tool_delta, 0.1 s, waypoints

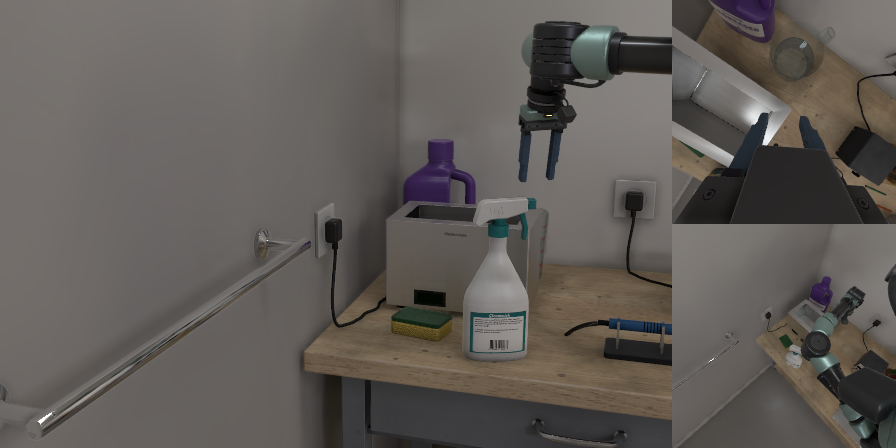R 383 296 1576, -1 97 25, 99 -3 16, 44. Camera 549, 0 24 97, 100 2 0

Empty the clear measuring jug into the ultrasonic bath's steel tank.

R531529530499504516500
